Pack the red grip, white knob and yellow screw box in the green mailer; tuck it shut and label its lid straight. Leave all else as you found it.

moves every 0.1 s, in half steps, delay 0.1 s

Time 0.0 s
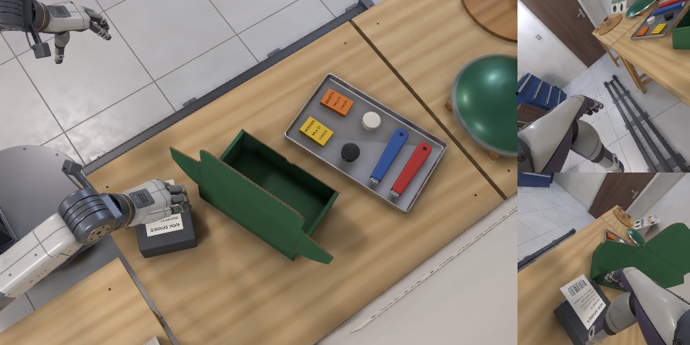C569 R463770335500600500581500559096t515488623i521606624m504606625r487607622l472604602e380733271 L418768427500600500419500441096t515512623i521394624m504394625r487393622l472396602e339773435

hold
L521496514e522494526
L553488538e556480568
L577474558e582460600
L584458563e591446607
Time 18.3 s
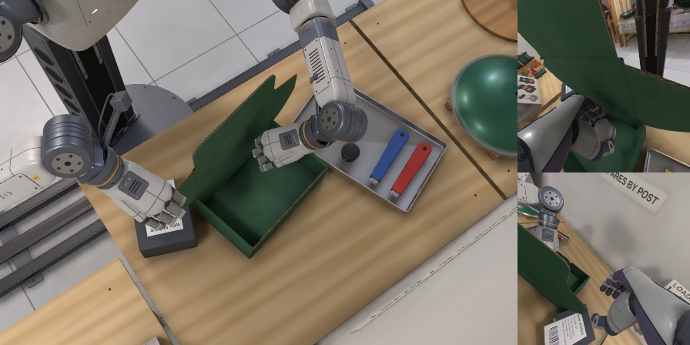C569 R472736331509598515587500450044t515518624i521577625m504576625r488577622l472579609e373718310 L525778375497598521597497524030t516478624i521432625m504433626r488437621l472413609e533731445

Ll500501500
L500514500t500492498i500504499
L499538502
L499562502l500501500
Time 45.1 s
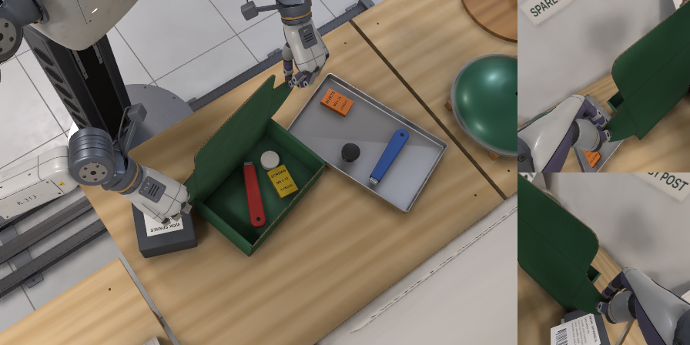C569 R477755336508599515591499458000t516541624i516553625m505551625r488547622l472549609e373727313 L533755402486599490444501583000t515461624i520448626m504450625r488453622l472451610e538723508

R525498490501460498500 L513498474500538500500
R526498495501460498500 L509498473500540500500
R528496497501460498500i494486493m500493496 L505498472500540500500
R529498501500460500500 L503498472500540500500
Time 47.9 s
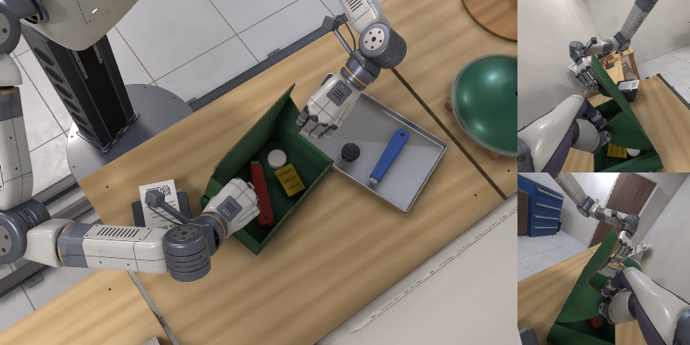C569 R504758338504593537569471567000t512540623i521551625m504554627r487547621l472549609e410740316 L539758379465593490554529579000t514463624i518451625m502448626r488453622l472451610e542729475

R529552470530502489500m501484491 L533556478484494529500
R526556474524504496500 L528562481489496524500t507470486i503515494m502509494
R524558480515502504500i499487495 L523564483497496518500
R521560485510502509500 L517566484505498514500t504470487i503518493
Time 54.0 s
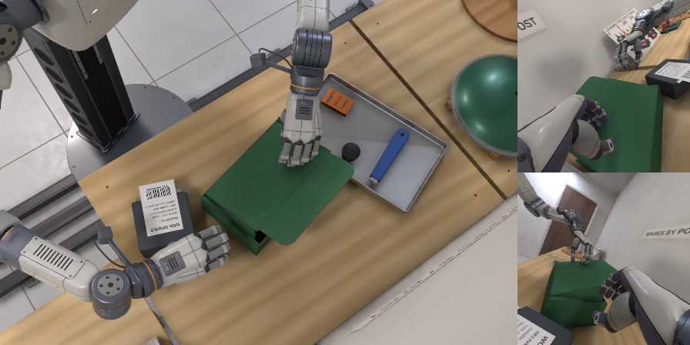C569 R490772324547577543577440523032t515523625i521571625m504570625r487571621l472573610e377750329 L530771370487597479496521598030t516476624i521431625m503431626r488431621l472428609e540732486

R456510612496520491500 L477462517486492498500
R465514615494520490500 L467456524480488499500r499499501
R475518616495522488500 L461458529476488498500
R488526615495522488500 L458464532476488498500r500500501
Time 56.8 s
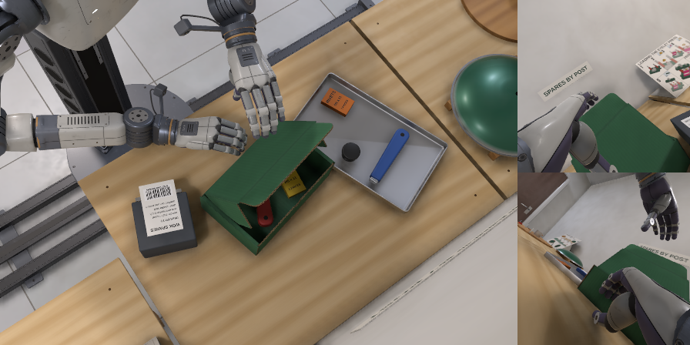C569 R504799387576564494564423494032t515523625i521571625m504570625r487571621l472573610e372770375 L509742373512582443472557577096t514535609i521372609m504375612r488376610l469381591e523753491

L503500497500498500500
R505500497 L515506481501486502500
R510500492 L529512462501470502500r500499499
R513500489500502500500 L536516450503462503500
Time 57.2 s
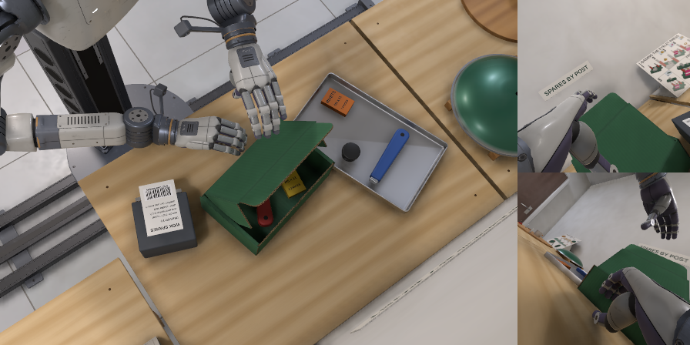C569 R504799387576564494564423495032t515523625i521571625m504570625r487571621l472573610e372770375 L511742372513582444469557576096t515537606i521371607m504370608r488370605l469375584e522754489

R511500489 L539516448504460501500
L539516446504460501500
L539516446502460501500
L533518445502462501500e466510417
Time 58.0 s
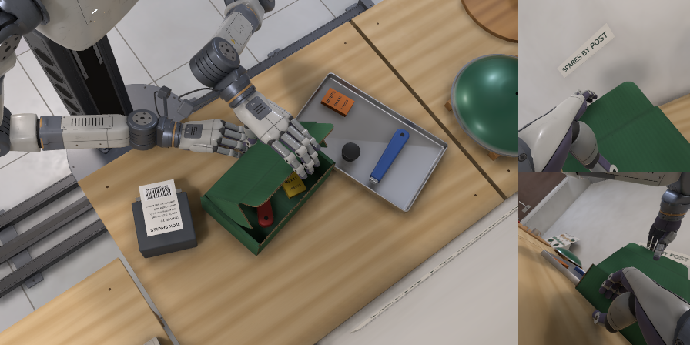C569 R506799385576564493564423494032t515523625i521571625m504570625r487571621l473573610e374771376 L524750354534585459435553555096t515537606i521370607m504370608r488369604l469375584e509762459

L521554485512500516500
Rl500501500 L518556486520500524500
L510552492525500530500i499503503
Rl499502501 L502546501526500534500i499505504
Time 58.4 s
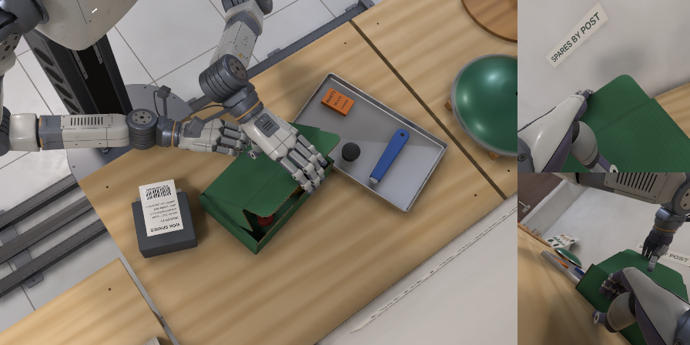C569 R505798385577564493564423494032t515523625i521571625m504570625r488570621l473571608e374771376 L527760351527590466431543558096t515537606i522367604m504370608r488368603l469373581e508762457

Rr499502501 L494542507526500534500i499506505r500502502l501503504e505490474
Rl498504501 L489538511526500534500i499508507r500503503l501504505e505488474
Rr499505501l497506501 L486534515528500534500i498509508r500504503l501505506e505488474
Rr498506501 L484528514528500536500i498510508r500505503e511482476
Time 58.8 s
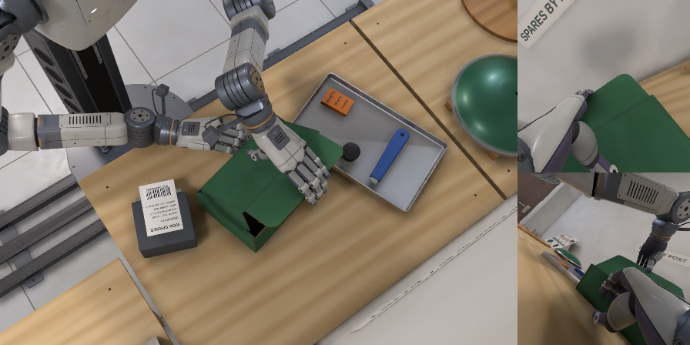C569 R504798386577563492563423494032t515523625i521571625m504570625r488567621l474569609e373771376 L527765351508598483425518564096t515537606i522365603m504370608r488366602l469373580e510759451

R508502492r498505501l497506500 L484520512526498534500i498509506l501504505e523472477
Rr499503501l497505500 L486512513527498532500i499507504r500499500e531464477
L486510513527500532500r500498499l501502503e533462478
L487506511527500532500e531462477
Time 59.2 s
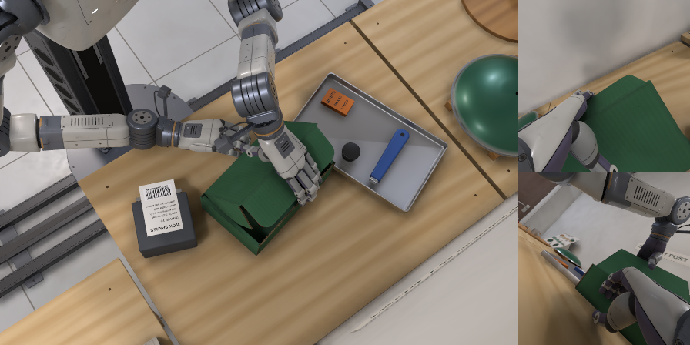C569 R506799385577564492564423494032t515523625i521571625m504570625r487572622l473573610e374771375 L523770354486599501424489564096t515537606i521373609m504370608r488371605l470377586e513754446

Rr500501500 L489506510527500532500i500501501l500499500e529460477
Rl498503499 L489502510527500532500e527460476
Rr501500500 L492500508523500529500i500499499l499499498e526460480
L500498500506500510500i500498499l499498498e527472499
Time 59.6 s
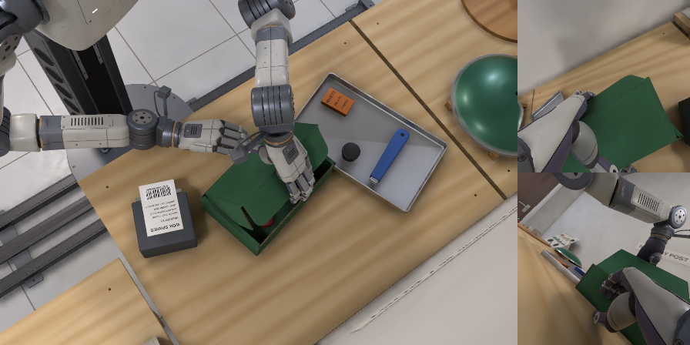C569 R506799385576564493564423494032t515523625i521571625m504570625r487573622l472574609e374771376 L520770357466592518429462560096t515537606i521374610m504370608r488369604l470377586e519746441

Rr501499500 L510498492489500489500i500498498l499498497e530482520
L513498489478500475500i500497498l499497497e531488533
Rr500499499l498502501 L516498488476500473500l499499498e529488532
Rl498501501 L516496486474500472500l499499498e521494530
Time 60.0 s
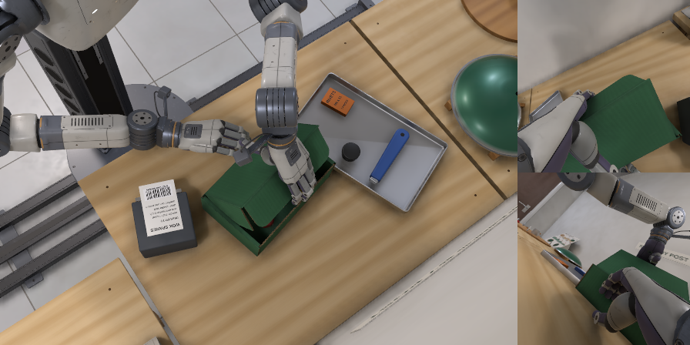C569 R506799385576564493564423494032t515523625i521571625m504570625r488572622l472574609e374771376 L522770356468594516428466561096t515537606i521372608m504370608r488369604l470376584e525741443

Rr500499500 L519490482476500475500
Rl499500500 L525466478482500483500
L530440475489498493500i501500500l500500501
L524418480
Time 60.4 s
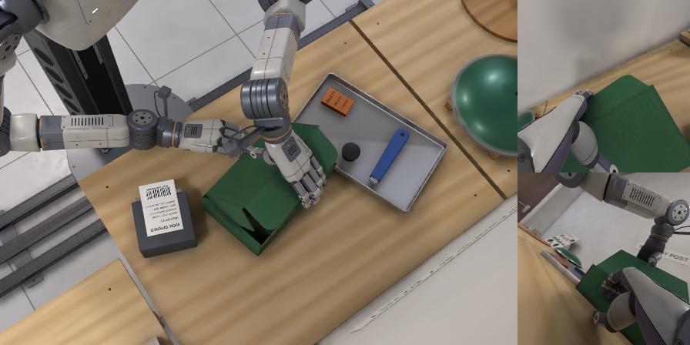C569 R506799385576564493564423494032t515523625i521571625m504570625r488571622l471574609e374771376 L526767352484599501425487564096t515537606i521370607m504370608r488369604l469375582e528740447

L511412490
Rl500499500 L487422511e521462491
L468440529e530460510
L450462547e535460524
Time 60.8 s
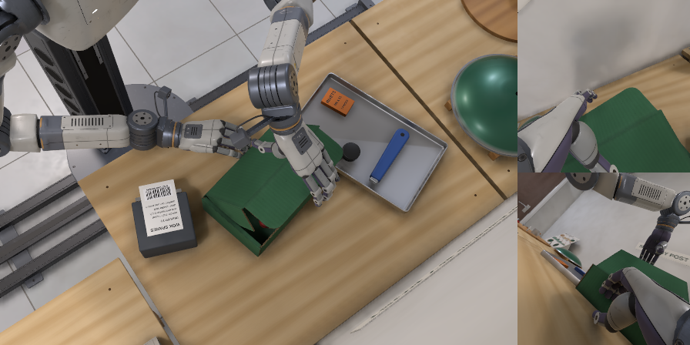C569 R506799385576564493564423494032t515523625i521571625m504570625r488571622l471574609e374771376 L528752350485599499424489564096t515537606i522370607m504370608r488369604l469375583e531733443

Rl501499500 L443480551e526476528
L459494539e513492520
hold
hold
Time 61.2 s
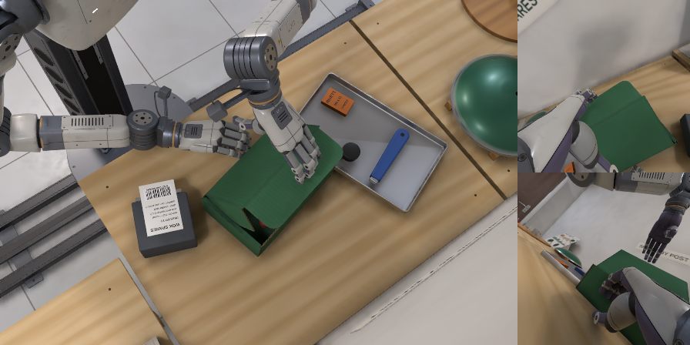C569 R506799385576564493564423494032t515523625i521571625m504570625r488571622l472573609e374771375 L519746359485599498424490564096t515537606i522370607m504370608r488369604l469375583e536728447

L501502498
hold
L503510497
L511532490503500505500
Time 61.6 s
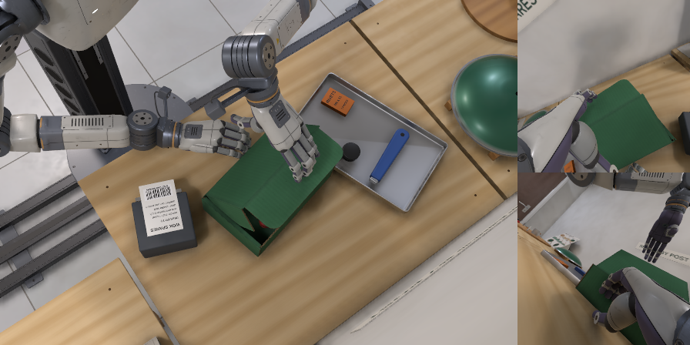C569 R506799385576564493564423494032t515523625i521571625m504570625r488571622l472573609e374771376 L519746359485599499424489564096t515537606i522370607m504370608r488369604l469375583e536728447

L511548489510500511500
L506554493514502516500e495506497
L496548501516502519500e503494497
L492546508516500519500e504492499
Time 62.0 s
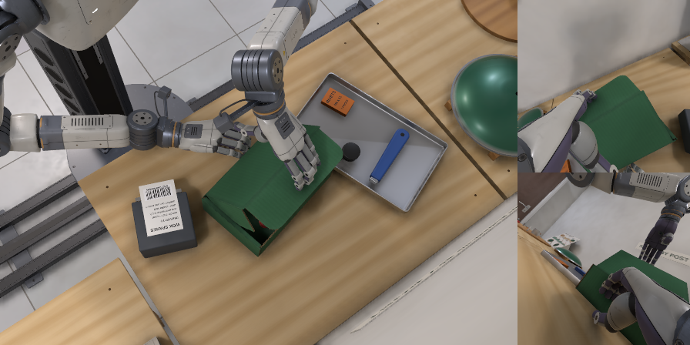C569 R506799385576564493564423494032t515523625i521571625m504570625r488571622l472573609e374771376 L520754358479598504425481563096t515537606i522370607m504369607r488369604l469375583e535730447

L492548506516498519500
L500550500516500519500i499500500m500503502
L505552495514500518500
L510552492514500518500i499501501m500504503r499501501
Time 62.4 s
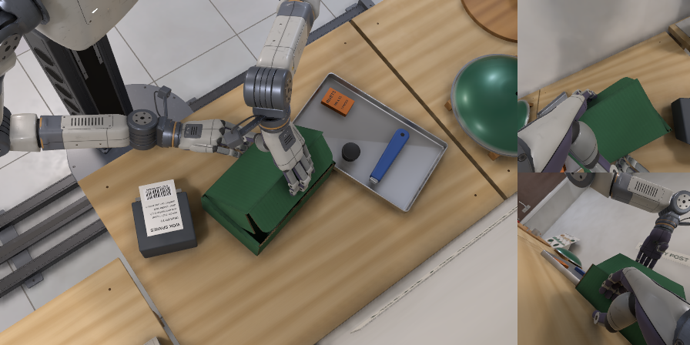C569 R506799385576564493564423494032t515523625i521571625m504570625r488571622l473573609e374771376 L519763359468594514428466561096t515537606i522369606m504367607r488368604l469375583e534730446

L511552490514500516500
Rl499501500 L514548487514500516500i500502501m500505503
L516530486511500513500i500502501r500502501
L522502481i500502501
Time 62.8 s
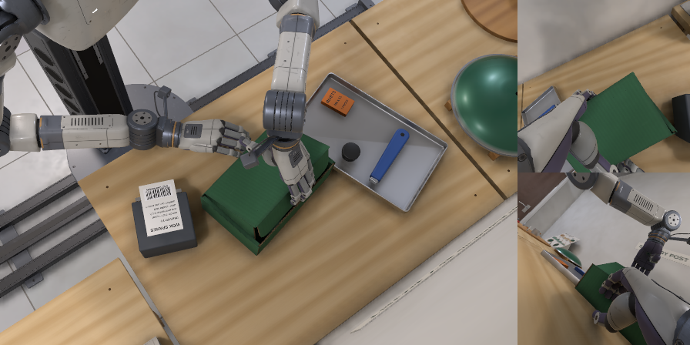C569 R506799385576564493564423494032t515523625i521571625m504570625r488571622l473572609e374771376 L521772357458588522433453557096t515537606i521370607m504368608r487369604l469375583e532731443

L524466481m500504502
L516434486i500500501r500499500
Rl499501500 L502424499i500499499m500498499
L487430511499500498500i500499499e519468505
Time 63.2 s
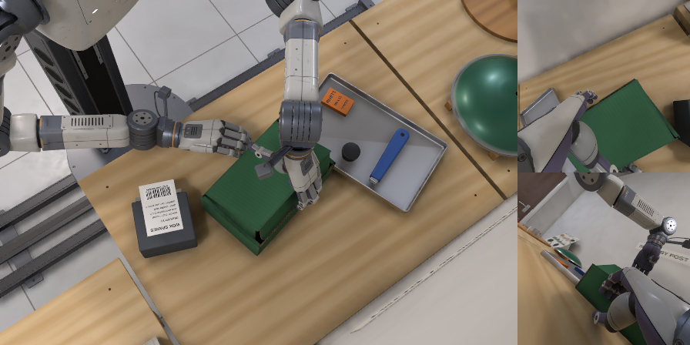C569 R506799385576564493564423494032t515523625i521571625m504570625r488571622l473573609e374771376 L525767354455586525434449556096t515537606i521371608m504373610r487370605l469375583e531728438

L470456527497500495500e527472524
Rl499501500 L457480538495500495500m500499499e528484536
L454506540497500497500e523490537
Rl499501500 L463526529497500497500e515500531
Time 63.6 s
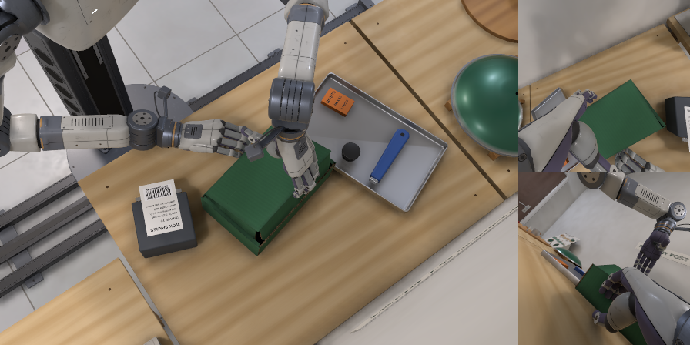C569 R506799385576564493564423494032t515523625i521571625m504570625r488571622l473573609e374771376 L520757358458588523433453557096t515537606i521370607m504370608r487369605l469375583e536722442

L482540514
L501550498
R485494502501504498500 L513554489
R457482507504510493500 L516556488
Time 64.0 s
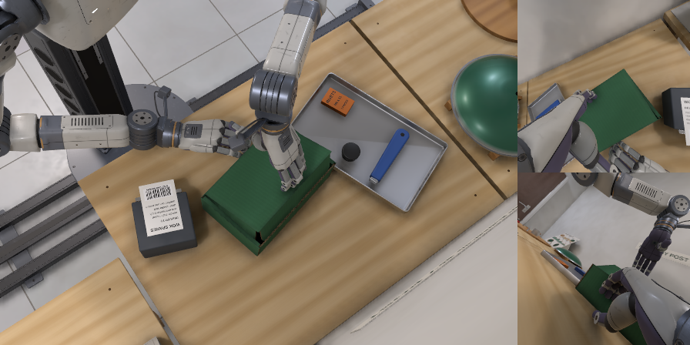C569 R506799385576564493564423494032t515523625i521571625m504570625r488571622l472573609e374771376 L515764362459589521432455558096t515537606i521370607m504370608r487369605l469375583e537724446

R431470504507518488500l501499500 L511554490
R420460491509524482500 L508550494
R417462476510530480500 L505538497m499498500
R411472470509532482500 L502522499
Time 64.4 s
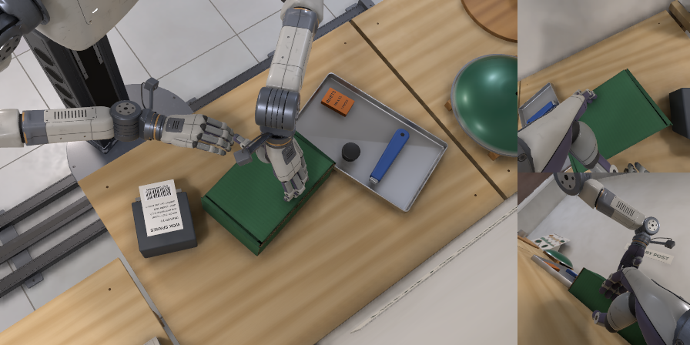C569 R495793385580559487557419484032t515523625i521571625m504570625r488571622l473573609e364767375 L518774359459589521432455558096t515537606i521370607m504371608r487369605l469375583e535728446

R405484468509534484500 L502484499
R401494469507536488500 L504442501500502500500
R409500469507538489500 L511420507500512500500m500499500
R421502471506538493500 L518438517500524500500e522462510
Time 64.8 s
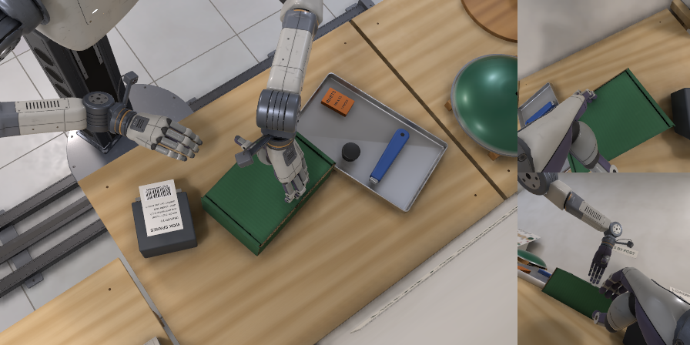C569 R477789378581551472542415468032t515523625i521571625m504570625r488571622l473573609e352760376 L518772359459589521432455558096t515537606i521370607m504369608r487369605l469375583e535727446

R437500471507540496500 L527466524500534500500m500501500
R454496471506540500500e486490552 L531486525499538502500
R469492469506540500500 L531494525499540502500
R478488467506540500500 L529496524498540499500
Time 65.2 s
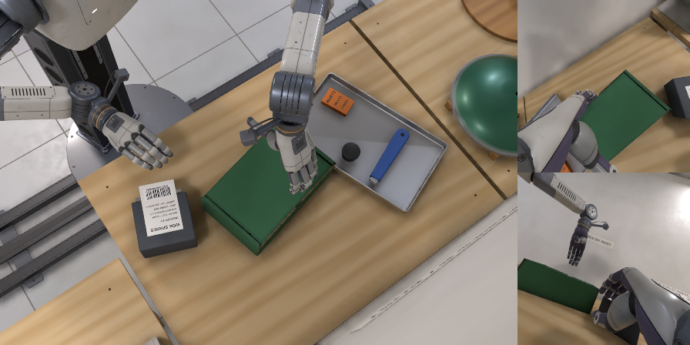C569 R463788372574550454529416455032t515523625i521571625m504570625r488571622l473573609e346755384 L523764363464589529445455570096t515537606i521370607m504370608r487369605l469375583e539722449

R485488463506536500500 L528494526498540499500
R493488457506532500500 L528494526498540499500
R498492460504522501500 L530494527498540499500
R502494478502512501500 L529496524498540499500
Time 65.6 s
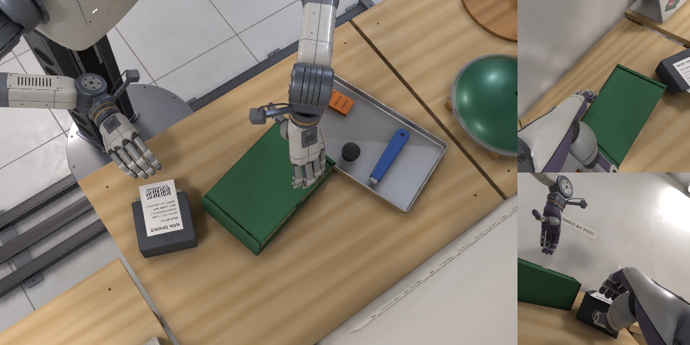C569 R459786364561552440517418446032t515523625i521571625m504570625r488571622l473573609e347756395 L529763369473589537466456583096t515537606i521370607m504370608r487369605l469375583e542720453

L528496526500538500500
R500500500 L528496526500538500500
L530496529500538500500
L528496528498540499500
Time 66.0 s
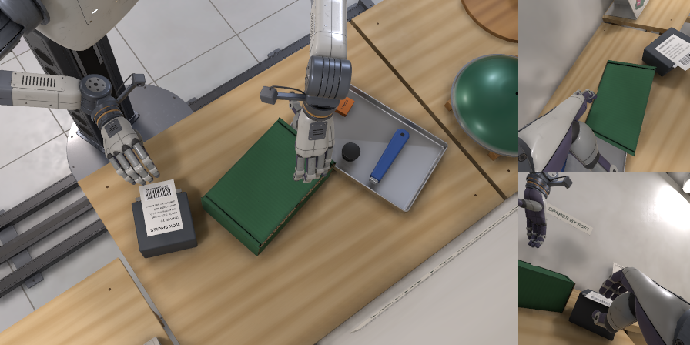C569 R459785361558553438514418444032t515523625i521571625m504570625r488571622l473573609e349757397 L535762374484589542489456589096t515537606i521370607m504370608r487369605l469375583e543719457

L528496526498540499500
L528496526498538499500
L528494526500538500500
L528494528500540500500
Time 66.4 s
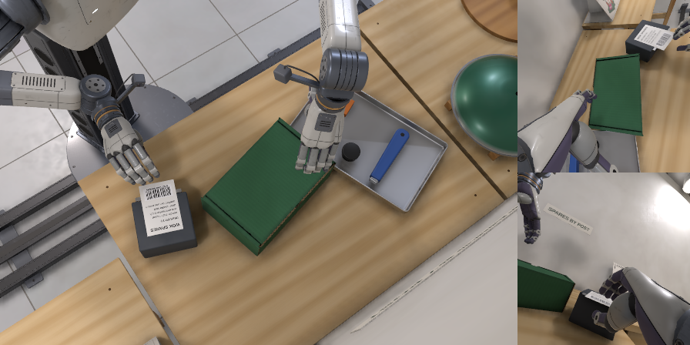C569 R459786361558553438514418444032t515523625i521571625m504570625r488571622l473573609e349757397 L541761379495590543513457590096t515537606i521370607m504370608r487369605l469375583e544718460

L523496523500532500500
hold
L503500503500504500500
hold
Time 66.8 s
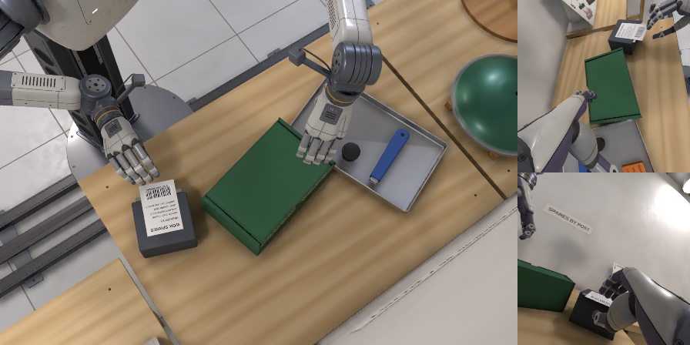C569 R459786361558553438514418444032t515523625i521571625m504570625r488571622l473573609e349757397 L545760384504590543531458585096t515537606i521370607m504370608r487369605l469375583e545717462

hold
R506500487t500506500i500496500m500495500r500495500l500495500
R510500472
R512500464t500505500i500496500m500495500r500494500l500495500
